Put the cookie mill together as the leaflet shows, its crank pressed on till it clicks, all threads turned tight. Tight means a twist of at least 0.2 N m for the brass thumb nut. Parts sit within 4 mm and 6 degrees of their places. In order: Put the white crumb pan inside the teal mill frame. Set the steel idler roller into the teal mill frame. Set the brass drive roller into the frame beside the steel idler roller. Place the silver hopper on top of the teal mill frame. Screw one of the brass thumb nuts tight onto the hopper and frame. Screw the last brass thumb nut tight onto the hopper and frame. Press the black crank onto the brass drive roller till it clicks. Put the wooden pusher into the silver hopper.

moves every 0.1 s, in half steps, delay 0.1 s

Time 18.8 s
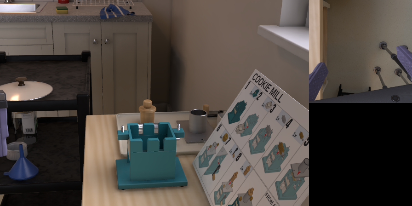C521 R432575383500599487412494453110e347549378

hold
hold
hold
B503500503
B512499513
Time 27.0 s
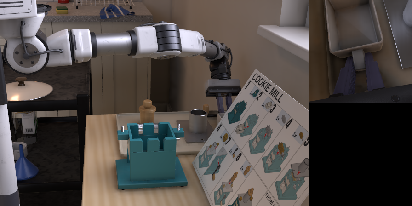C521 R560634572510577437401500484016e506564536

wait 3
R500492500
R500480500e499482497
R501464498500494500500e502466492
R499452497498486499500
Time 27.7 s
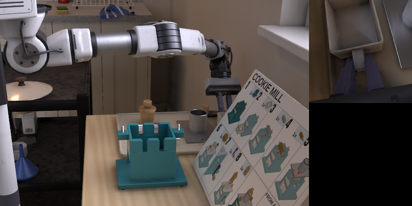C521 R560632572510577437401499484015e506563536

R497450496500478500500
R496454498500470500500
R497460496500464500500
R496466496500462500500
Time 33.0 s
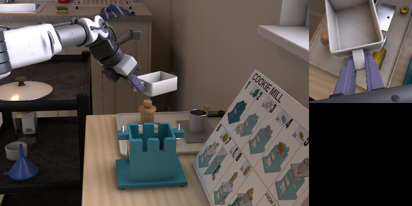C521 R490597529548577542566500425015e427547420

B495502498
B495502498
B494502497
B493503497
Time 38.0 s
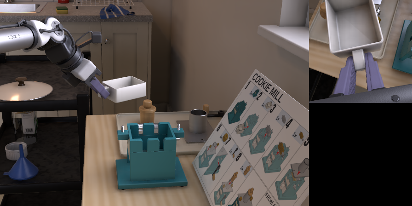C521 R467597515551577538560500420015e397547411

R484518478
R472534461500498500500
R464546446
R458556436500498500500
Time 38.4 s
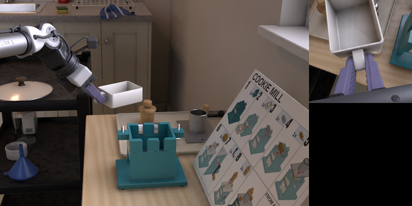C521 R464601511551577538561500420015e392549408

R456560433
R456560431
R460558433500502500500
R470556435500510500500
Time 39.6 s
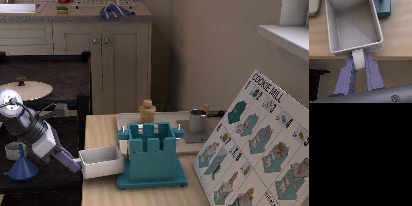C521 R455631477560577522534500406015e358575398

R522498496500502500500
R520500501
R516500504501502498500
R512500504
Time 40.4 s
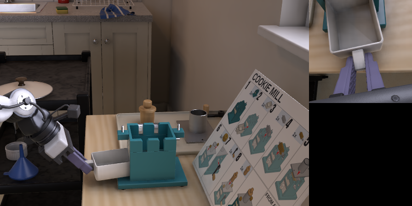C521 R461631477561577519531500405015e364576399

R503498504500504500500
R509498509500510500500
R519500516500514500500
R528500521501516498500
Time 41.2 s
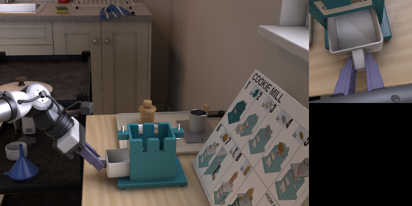C521 R470631482563577511517500402015e379581403

R549500509500504500500
R538502508
R524502505
R513500502
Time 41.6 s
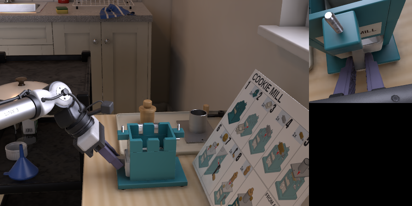C521 R481631484563577509514500401015e389582407

Re501508503
hold
hold
R500500500
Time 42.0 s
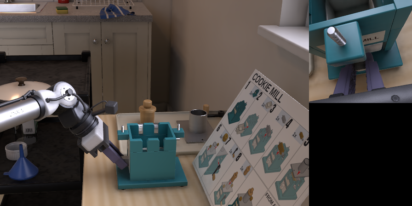C521 R483632484563577509514500401015e390583407

R500500500500500500515
hold
hold
hold
hold
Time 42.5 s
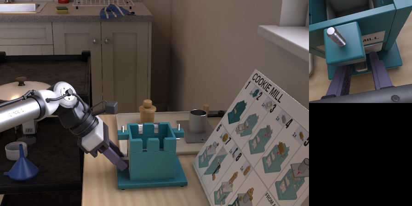C521 R483631484563577509514500401030e390583407

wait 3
R491496500
R480488499
R468476502500502500500
R459468506502504501500
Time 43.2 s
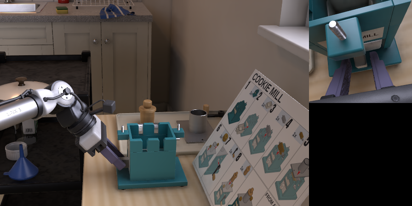C521 R481630484563577509514500401030e389582406

R461462520504508504500
R469460536509512509505
R483464547513520513500
R494470548518526518521
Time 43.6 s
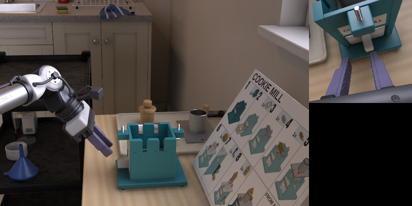C521 R473623488562578508508504400030e389580406

R503474551517528520500
R508478551517530520537
R512482551516530517500
R515484550516530517524
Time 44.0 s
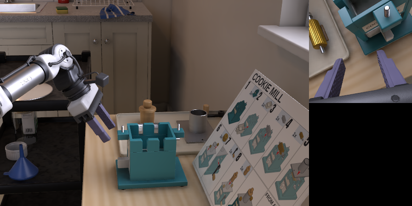C521 R472617499552585506486516402059e403579414

R519486550515532519500
R521488551513532518517
R524492550512532517500
R525494548512532517500
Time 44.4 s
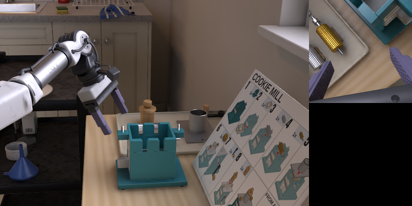C521 R476613510542591505461523411097e417580425

R525496548512532517500
R528500548510534516500
R528502546508534515500
R528504546507534517500
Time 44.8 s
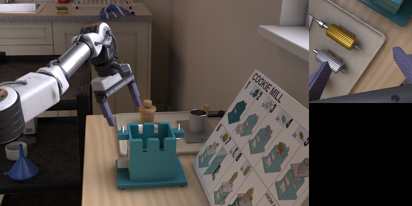C521 R482613521531595504437523426098e427580438

R530506547507534517500
R530512547505534516500e528496559
R529518544504534515500e526496560
R528520541504534515500e523500561
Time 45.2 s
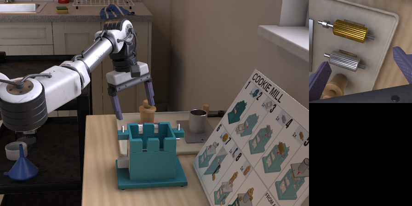C521 R488614531519598502418517445098e435579452

R526526538504536515500e518508558
R524534532502536514500e513510554
R519540525500534513500e510512547
R513542518500530513500e505516538
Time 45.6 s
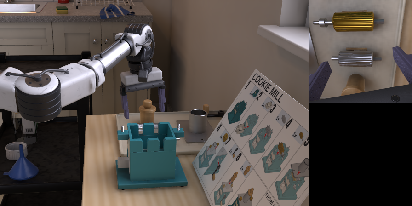C521 R494620539508600501405507470098e439580465

R505534512500522509500e503510524
R504522506500516504500e501506512
R502512501501508503500e500506504
hold
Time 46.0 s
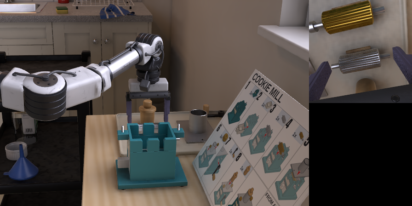C521 R496627542500600500401500487098e440583471

hold
hold
R503508499500498500500
R506518501500496500500
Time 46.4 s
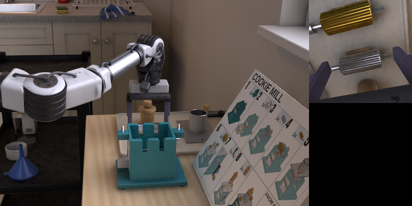C521 R496628542500600500401500488098e440583471

R506522501
R504518502499498497500
R500510500
R500504500500498500500
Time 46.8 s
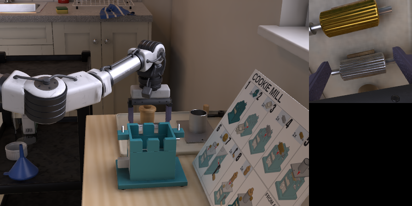C521 R497632542500600500401500486098e440585472

hold
R500500500500500500460
R500498500500500500460
R500498500500500500460
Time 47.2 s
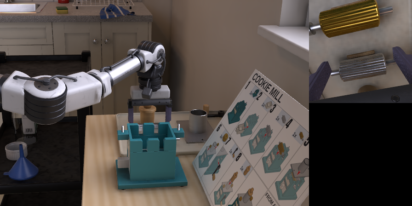C521 R497632542500600500401500485098e440585472

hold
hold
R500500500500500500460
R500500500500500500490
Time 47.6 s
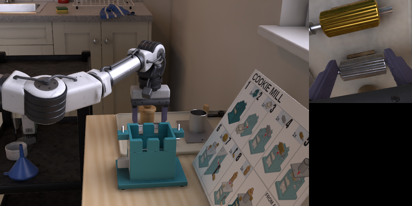C521 R497632542500600500401500485074e440585472

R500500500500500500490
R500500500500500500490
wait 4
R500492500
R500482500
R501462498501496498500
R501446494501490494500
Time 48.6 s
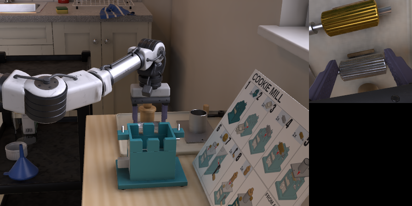C521 R497630542500600500401500485074e440584472

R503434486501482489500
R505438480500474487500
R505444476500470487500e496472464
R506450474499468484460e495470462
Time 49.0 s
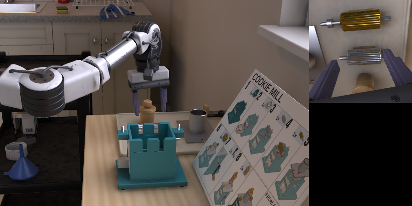C521 R498616539509600501405508470064e440579468

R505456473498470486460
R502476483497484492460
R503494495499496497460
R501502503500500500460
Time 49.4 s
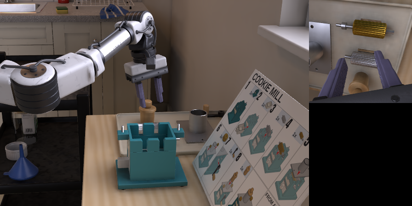C521 R498609534517599502412516455037e438574461

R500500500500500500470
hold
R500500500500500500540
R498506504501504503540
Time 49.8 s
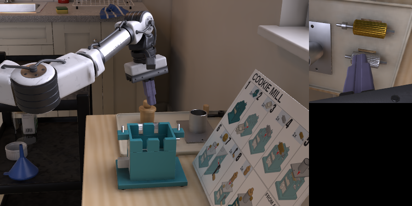C521 R498609534517599502412516454000e438574461

R498514508500510504540
R497524514500518509540
R495536520500524513540
R495544524501528516540
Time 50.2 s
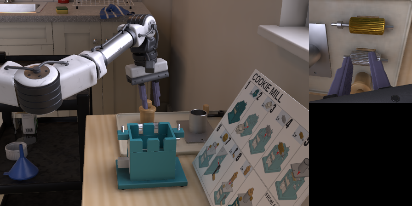C521 R498613536512599501408511463033e439576463

R494546526501530516540
R495546522500526513540
R496544516500520509540
R498536508500510504540
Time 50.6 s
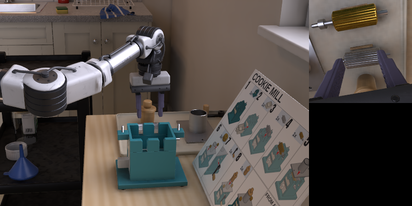C521 R497623542501600500402501482060e440580471

R499524502502504501531
R499512502
hold
hold
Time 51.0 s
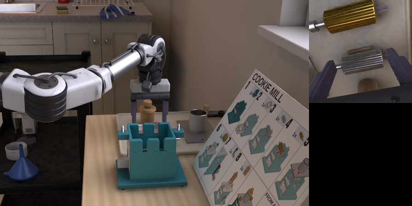C521 R497627542500600500401500486084e440584472

hold
hold
hold
R502512501e500500500
R501522503e501502503
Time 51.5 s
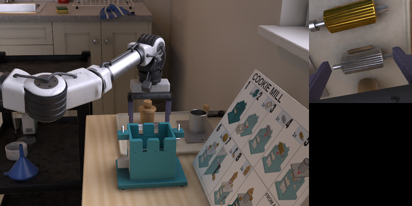C521 R497627542500600500401500486098e440584472

R499526502499498502500
R499522502
hold
R500504500
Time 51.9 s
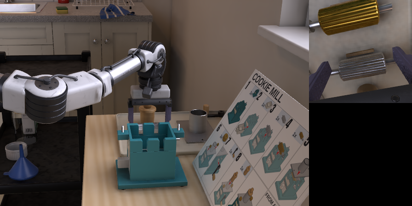C521 R497632543499600500401499485098e440585473

R500500500501500498460
R500500500500500500460
R500500500500500500460
hold
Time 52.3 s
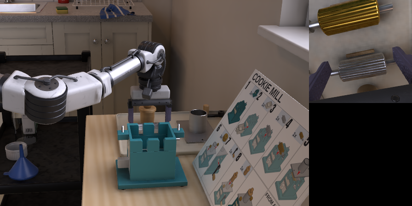C521 R497632543499600500401499485096e440585473

R500500500500500500460
R500500500500500500460
R500500500500500500490
R500500500500500500490
R500500500500500500490
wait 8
R500492500
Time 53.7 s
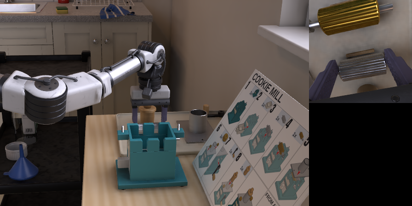C521 R497632543500600500401500485074e440585473

R501482498
R502462496499496497500
R503446495501490494500
R504438488501482489500
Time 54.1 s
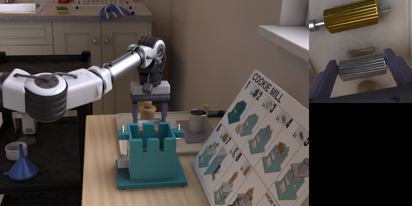C521 R497627542501600500402501483074e440584473

R505440482502474487500
R505446476501470485500e497474462
R505452473499468484500e494474459
R507456468497468483500e492476458
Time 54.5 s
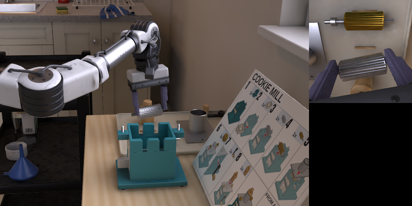C521 R498616538511599501407511464074e440578466

R508458466497468483500e490478457
R507462463496468482500
R506464461496468482500
R506466458495468484500
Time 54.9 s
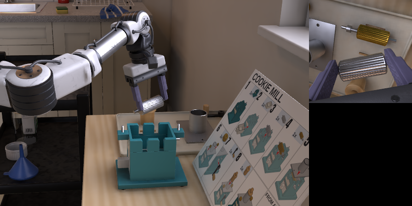C521 R499607531524597502421521442074e437574457

R506468456493468483500
R507472454491468482500
R507474454491468482500
R506476452491470482500
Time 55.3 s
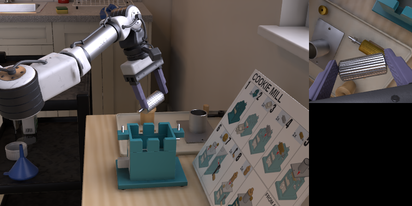C521 R501601521535594504441526424074e433572447

R506476452489470481500
R507480450489470481500e466490447
R507482450488472480500
R506484449487472482500
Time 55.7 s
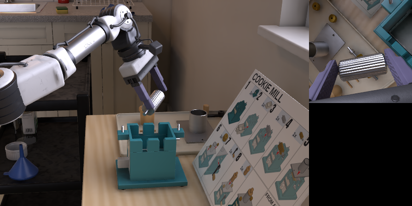C521 R503597510547588506463526411074e427570436

R506486449485472481500
R508490448485472481500
R506494449485472481500
R506500449483474480500
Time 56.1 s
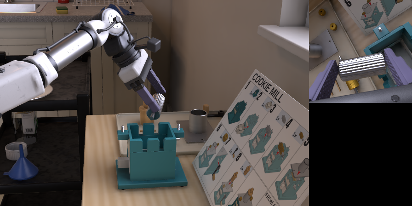C521 R504595499557582508486518403074e419570426

R506508454481474479500
R505516460482476482500
R504520466484480483500
R502518479487484487500
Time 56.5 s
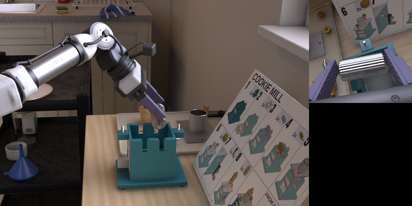C521 R505597490567574509507505400074e410573418

R501514489491490491500
hold
hold
R500498500500500500500
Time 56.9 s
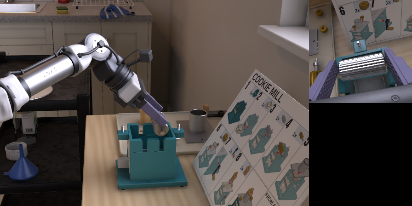C521 R506600488570571509513500401074e406576415

hold
R498500499
R498502499501498494500
R498504499501498489500
R496510498502498487500
R496516500503498486500e477524488
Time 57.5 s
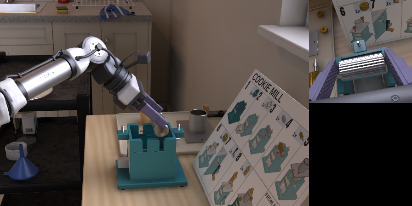C521 R506601488573568510514499401074e404577414

R497522501503498490500
R497522501
R500522500
R500520500
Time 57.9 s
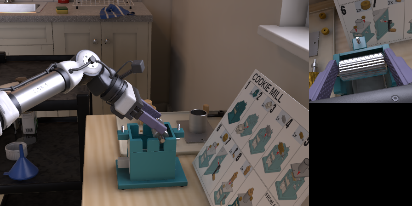C521 R505605488577563512516500401074e401582413

R500514500
R500508500
hold
hold
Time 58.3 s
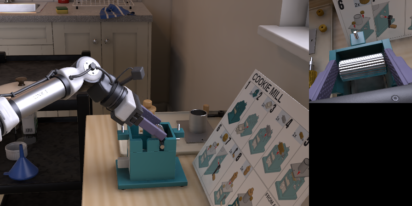C521 R505609488577563512515500401074e400584413

R500502500500500500510
R500502500500500500508
hold
hold
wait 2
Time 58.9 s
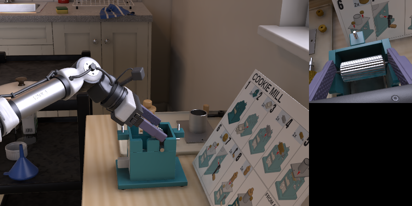C521 R505609488577563512515500401082e400584413

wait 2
R499490502
R499476502
R499456506504502502500
R499444511506506505504
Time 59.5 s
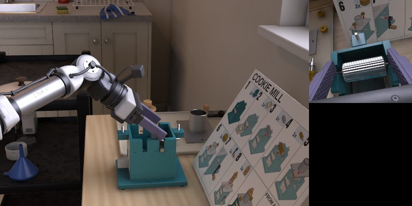C521 R505607488577563512515500401082e401583413

R498448521512512513500
R495458531517518520508
R496472538519522521500
R494482542520524522505
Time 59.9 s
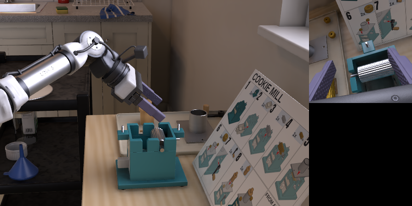C521 R505596492572568511506510401089e407577416

R494490546520524523500
R494494546518524522504
R494502546518526522500
R494508546516528522500
